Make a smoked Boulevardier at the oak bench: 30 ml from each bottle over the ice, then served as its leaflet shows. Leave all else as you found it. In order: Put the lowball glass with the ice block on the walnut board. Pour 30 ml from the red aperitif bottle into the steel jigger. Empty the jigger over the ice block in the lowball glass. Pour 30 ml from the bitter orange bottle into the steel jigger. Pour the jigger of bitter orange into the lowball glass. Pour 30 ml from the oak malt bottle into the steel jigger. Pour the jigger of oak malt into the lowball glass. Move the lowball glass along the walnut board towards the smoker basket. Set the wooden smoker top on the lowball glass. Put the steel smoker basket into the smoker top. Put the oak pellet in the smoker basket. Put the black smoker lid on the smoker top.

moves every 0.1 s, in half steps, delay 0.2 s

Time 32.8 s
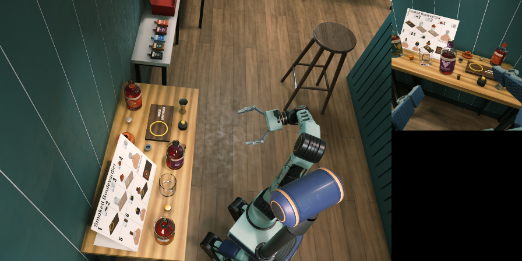C557 R582817457406532489476459588138e625748393

hold
B500499500
B501496500
B503493500
B504489500
B505486500
B506482500
B507479500
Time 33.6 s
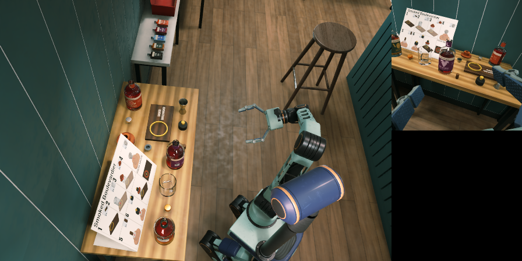C557 R583817460406532489476459588138e626748396

B508476499
B509474499
B509471500
B510469500
B511467500
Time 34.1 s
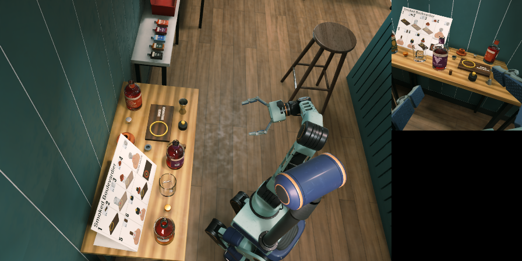C557 R588817472406532489476459588138e630748408

B512465500
B512464500
B513463499
B513462499
B513462500
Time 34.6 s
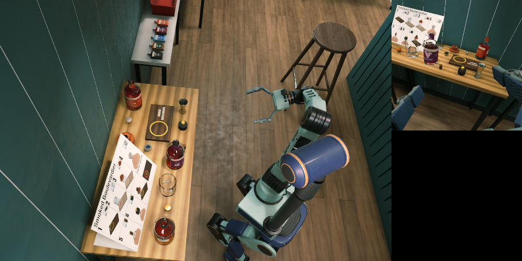C557 R594817488406532489476459588138e638748426

B512462500
B512462499
B513463499
B513463500
B512465500
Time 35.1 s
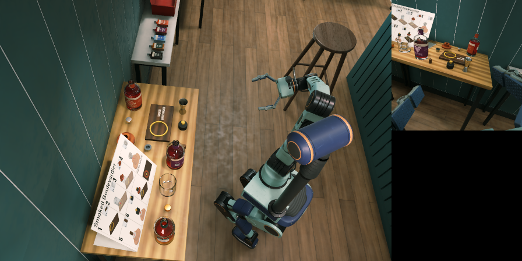C557 R604817511406532489476459588138e646748447

B511467500
B510469500
B509471500
B509474499
B508476499
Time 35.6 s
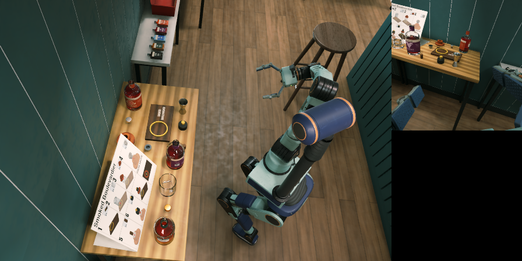C557 R610817528406532489476459588138e654748465

B507479500
B506483500
B505486500
B504489500
B502492500
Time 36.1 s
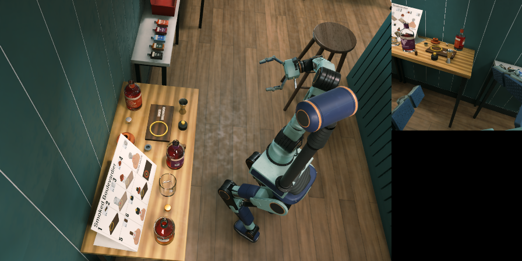C557 R616817542406532489476459588138e659748478

hold
hold
hold
hold
hold
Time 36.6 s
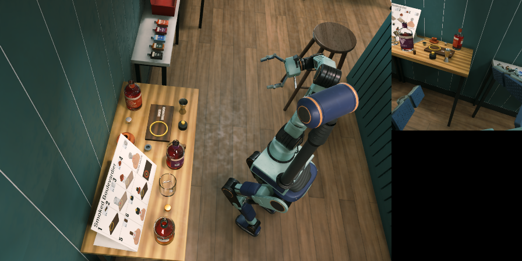C557 R618817545406532489476459588138e660748481

R496500500
R482500500501496498500
R455502500503492499500
R420504498505488498500
R388506490506484496500
R360504476507480495500
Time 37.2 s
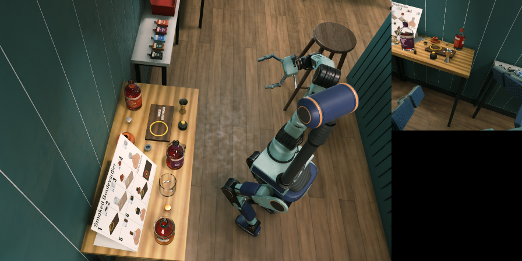C557 R613817545406532487473458587138e659748481

R334504456509476496500
R316504429511472496500e465496498
R308502400513470497500e465496494
R306498366512470499500e458494485
R317498331510470498500e457494478
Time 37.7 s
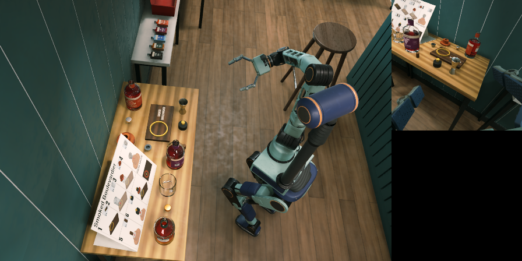C557 R573818536412538470454453575138e651748483

R338498303509470500500e460494473
R366498286509470500500e464494470
R396500277509472500500e469494469
R428500280506474501500e474496467
R457500292504476502500e481498468
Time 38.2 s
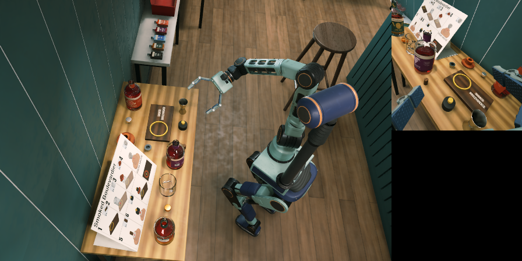C557 R526818489426542449433448553138e640747479

R478500318504480502500e485498472
R495502351504484502500e491496478
R503502387502488501500e495498484
R507500429500492500500e496500489
R506500467500496500500e497500496
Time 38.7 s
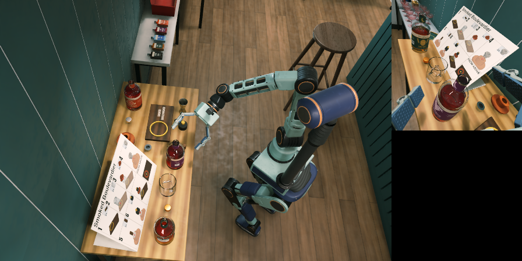C557 R514818437437545436424445536138e635746472

Re499500502
R500500500
R499500502
hold
hold
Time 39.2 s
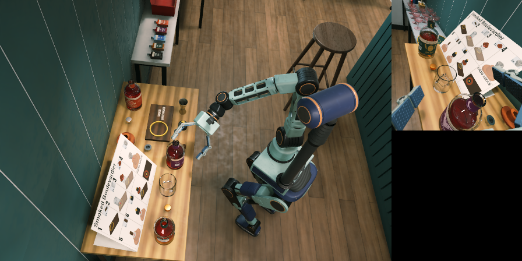C557 R515818427440545434423445533138e635746470

R495500497502500501500
R487498491503502504500
R480496483506504505500
R476494477509506509500
R469492473509506509500
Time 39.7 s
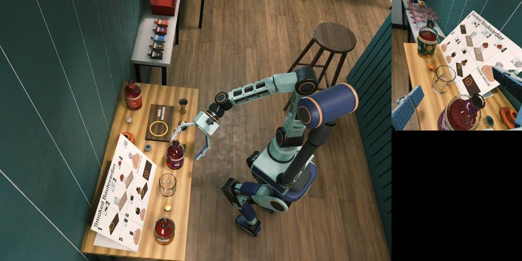C557 R513818427439545435424444532138e634746472

R465492467511508510500
R464492464512510511500e484504514
R466490456514512512500e480506517
R470490453515514510500e478506513
R478492451516514508500e474506511
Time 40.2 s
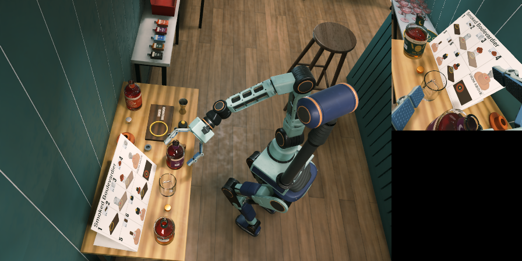C557 R505816418431545444431434531138e631747474

R487492451517514506500e470508510
R492494458513518500500e466510510
R489490470496530491500e461512510
R485492490470548476500e455516509
R487502503454562468500e451518509
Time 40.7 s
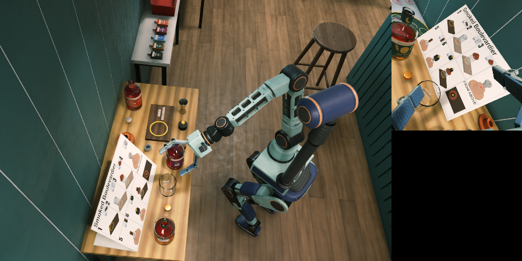C557 R499814405421548461440426530138e622749477

R499516506450566461500e448520505
R512528504455564461500e449520499
R524536501464558461500e451520495
R533538497470552462500e455520491
R539536493475546465500e461518489
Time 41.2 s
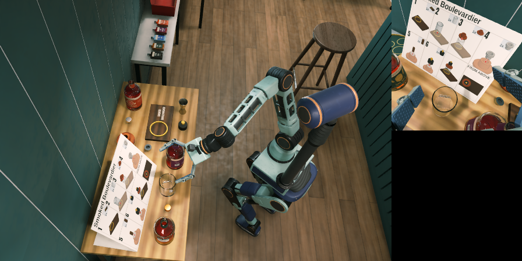C557 R498816405423562483455466582138e609754479

R541534494481540470500e465518489
R538528495486534475500e471516492
R531520496490526479500e477512493
R521514497494518486500e483508494
R510508498497508492500
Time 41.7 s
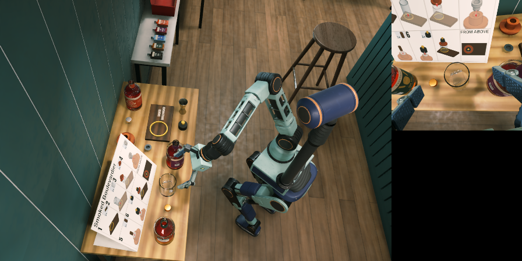C557 R508826403441581496489497599138e599759477

hold
hold
R492514498500500500470
R483528498
R473540495
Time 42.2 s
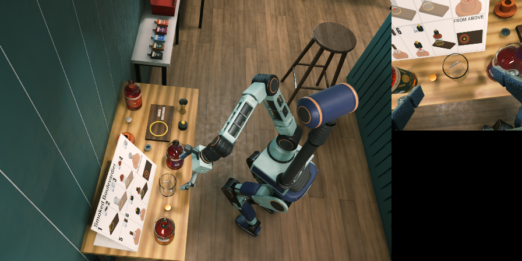C557 R511828403447585498497500600138e596760476

R469546495502500501500
R469550495
R472548497
R478544500
R479546498
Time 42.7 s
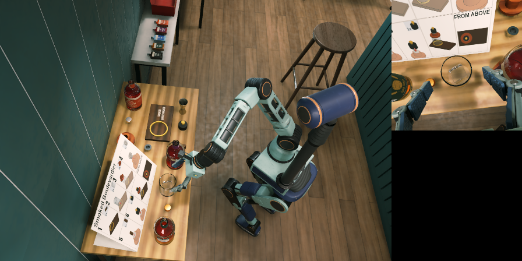C557 R504839402447585499497499600108e589765474

R480546499
R482544500
R485538499
R487530500
R493514501
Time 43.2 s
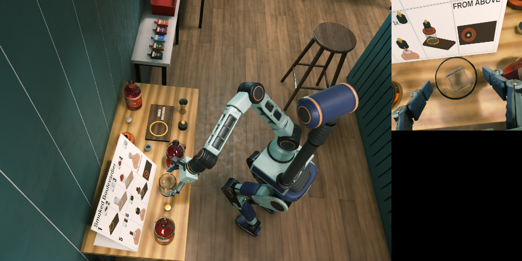C557 R498852401447585499497499600108e582770472

hold
R502500501
R501500498500500500486
R500500500
R500500500
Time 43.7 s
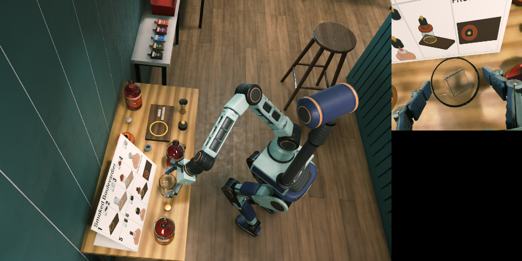C557 R496856401447585499497499600108e581772472

hold
R500500500500500500492
hold
hold
hold
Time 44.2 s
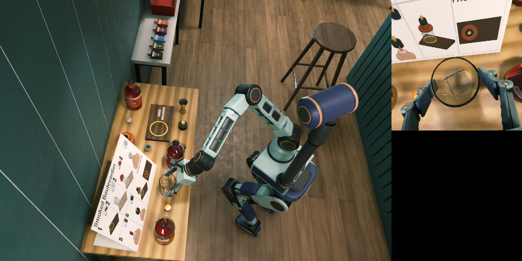C557 R496856401447585499497499600088e581772472

R500500500500500500496
hold
R500500500500500500497
hold
R500500500500500500497
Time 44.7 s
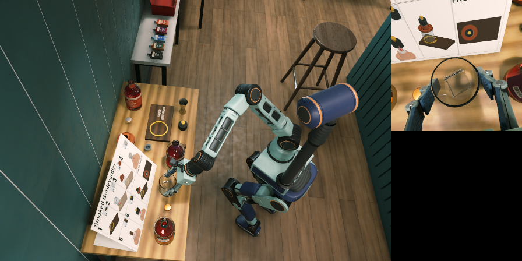C557 R496856401447585499497499600082e581772472

hold
R500500500500500500490
R500500500500500500490
R500500500500500500490
hold
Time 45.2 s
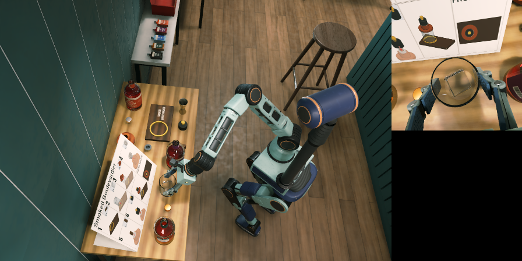C557 R496856401447585499497499600078e581772472

hold
hold
R500484500
R499464502
R498442508499502502500e513488509
R499428515499504502500
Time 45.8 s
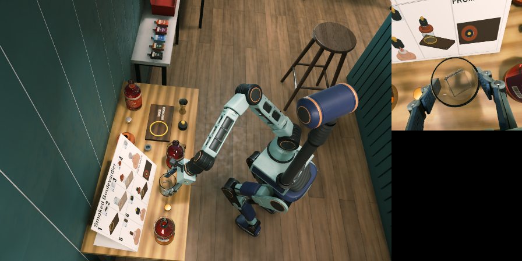C557 R496854401447585499497499600078e581772472

R497410523500506500500
R495402527500508500500
R489400535500510500500
R482404545500510500500
R471414557501510503500
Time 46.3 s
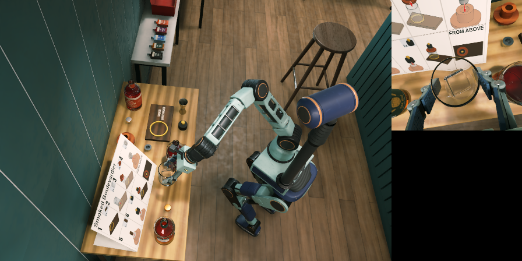C557 R495832407447585501502500600078e587767474

R462432570501512503500
R453458579499512502500
R443488586499510502500
R440512591502510501500
R446526589502508501500e477528531
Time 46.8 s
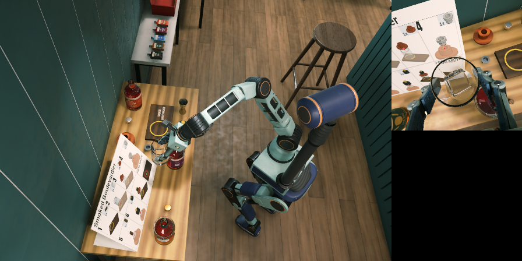C557 R485814426448585507513500599078e589765476

R454532591501508503500
R464532594499510502500
R478530596500510500500
R488530599500508500500
R498530602500508500500
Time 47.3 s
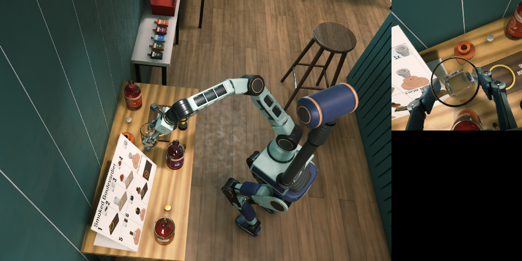C557 R472822452448585511521500598078e585772485

R508530603500508500500
R517528598502508501500
R524528599502508501500
R526528599500508500500
R526532599500510500500
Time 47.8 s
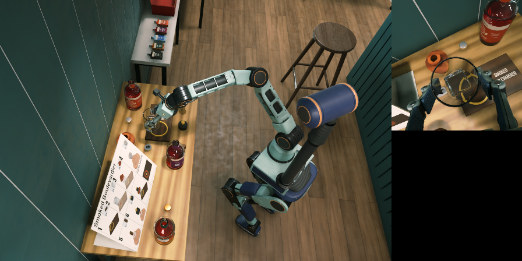C557 R474831480449584515528500596078e591773498

R525534591501510498500
R522536581501508498500
R516538566500506500500e515516532
R510536547500506500500
R505532525
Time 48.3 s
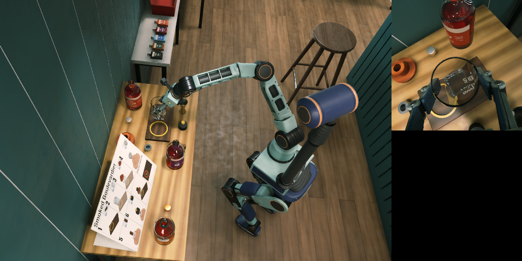C557 R480840503450585519535500594078e600773509

R502526510
R501524503
R500520500
R501510498
hold
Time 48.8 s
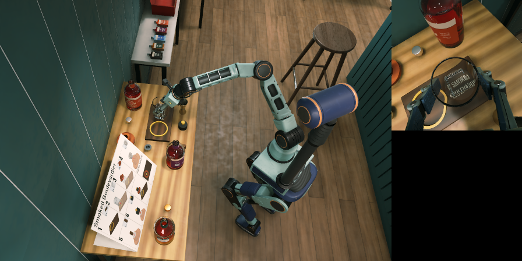C557 R481850510451585520538500593078e600777513

hold
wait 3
R502500501500500500530
hold
hold
hold
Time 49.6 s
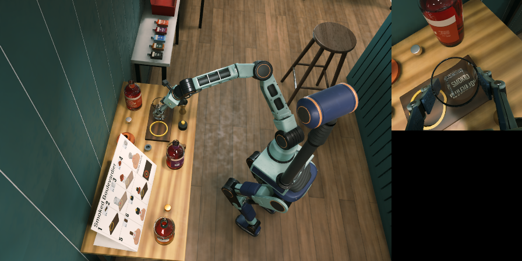C557 R481851510451585520538500593078e600777513

hold
hold
hold
hold
R506482496
R514462494
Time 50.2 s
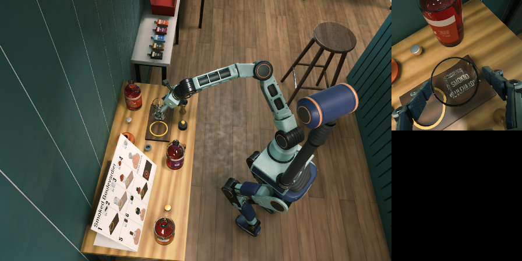C557 R481851510451585520538500593108e600777513

R524448488
R532446485499498502500
R548452473501496503500
R563462460502492505510
R570476446501488507500
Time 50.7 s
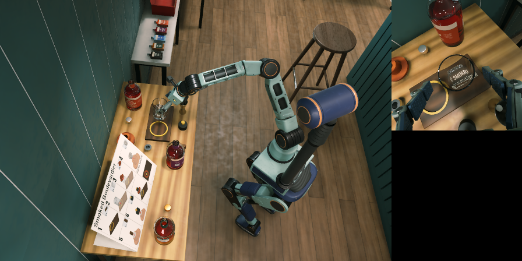C557 R488840507450584520537500593108e606771511

R576486438500486509500e584458484
R575490428500484509500e580464480
R568492423502484510500e572468474
R557492414503484508500e557474471
R547490407501484507500
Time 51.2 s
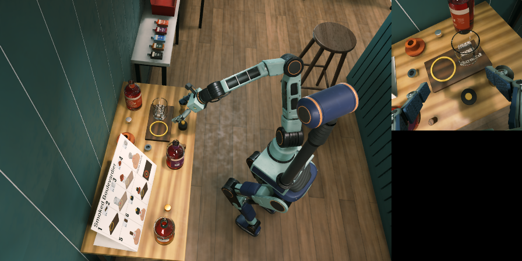C557 R507834490440579515525501597118e628759506

R535490404500484509500
R526490401501482512500
R517490396502482510500
R508488396500484509500
R498490402500486509500
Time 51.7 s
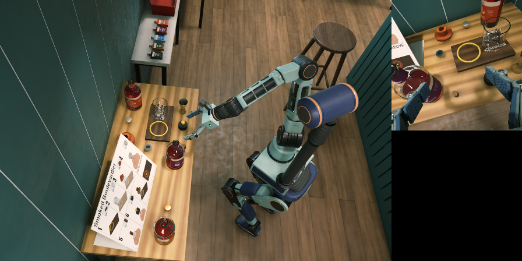C557 R518831463431572506509500600118e640753497

R495490412501486507500
R494494432500490504500
R494494454500494504500
R497496476
R499498493499498502500
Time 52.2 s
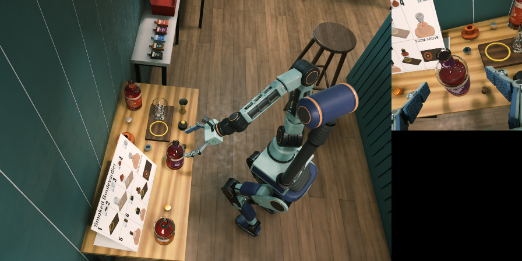C557 R517829440426568499499500600118e637748486

R499500502
hold
hold
hold
Re489508521
Re483512534
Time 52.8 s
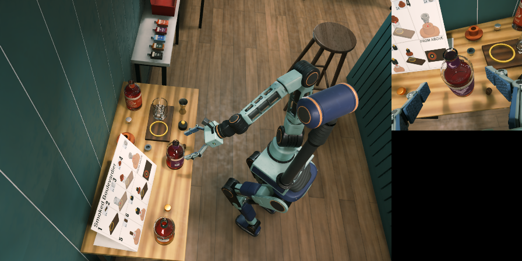C557 R517828439425567498497500600118e637748484

R495508502
R487520500
R479534498e485488454
R473542500e482486435
R473540500e477490439
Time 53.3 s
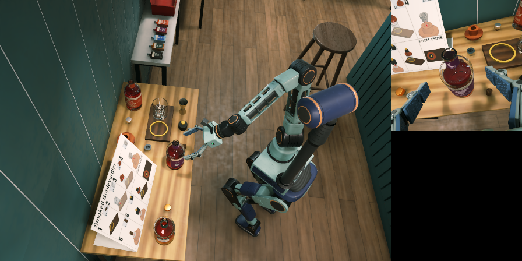C557 R516830439425567498497500600118e634749485

R473538500e466500469
R473540500
R475542501
R477540502
R482532500
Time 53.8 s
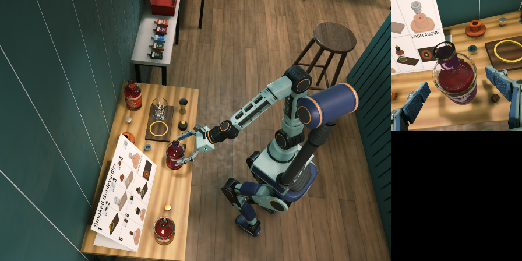C557 R508842438426567498497500600118e625748475

R489520499
R496508500
hold
hold
R500498500500500500460
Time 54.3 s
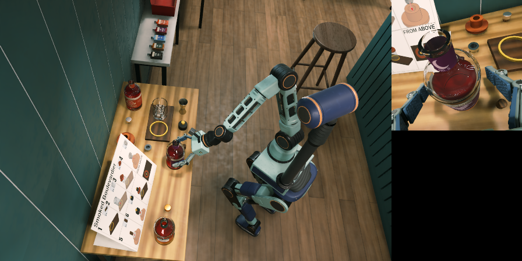C557 R504849438426567498497500600118e615752481

R500500500500500500460
R500500500500500500460
R500500500500500500460
R500500500500500500460
R499500502502500501460
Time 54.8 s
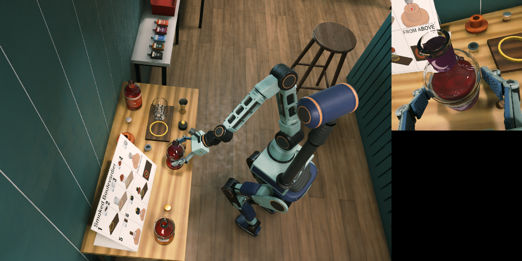C557 R504849438426567498497500600102e615752481

R499500502502500501490
R499500502502500501490
R499500502500500500490
hold
hold
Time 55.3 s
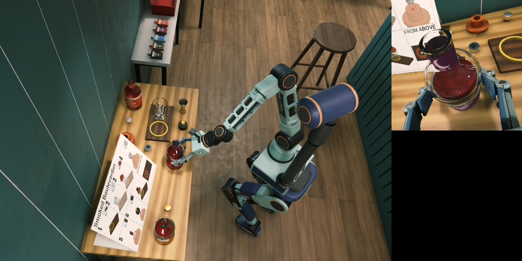C557 R504849438426567498497500600087e615752481

hold
hold
R499494502
R501488503
R500472504504500500500
R501456507506500501500
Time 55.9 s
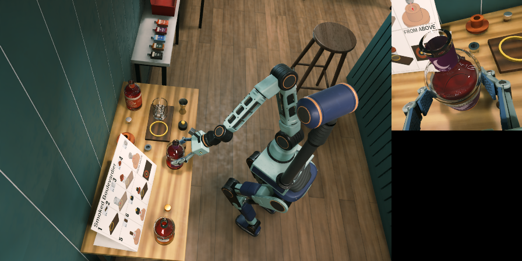C557 R504849438426567498497500600087e615752481

R505438521511498501500
R508432538518498500500
R509432556523498498500e550486485
R510440573526496497500e546492503
R511446589527496500500e542498519
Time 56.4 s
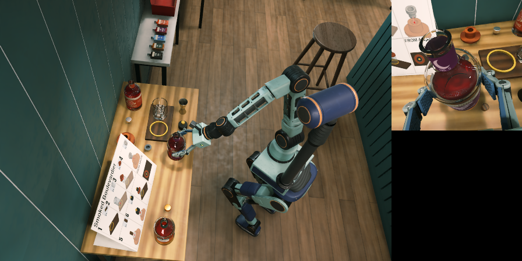C557 R505836445427568505496489599087e625748475

R515456595527496500500e534504535
R515464599528498498500e528508546
R514470606528498498500e527512549
R515476604526496497500e526512547
R516478605526496497500e527512540
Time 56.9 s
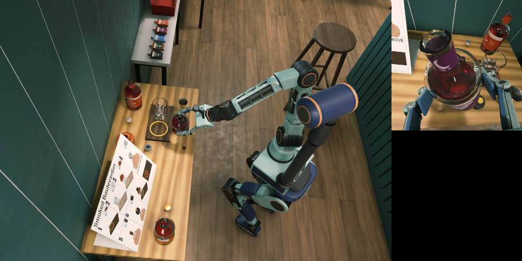C557 R509825470429567520492464593087e636748483

R516480605526498497500
R515482602526498497500
R515486604526498497500
R515492604526498497500
R511502602529496497500
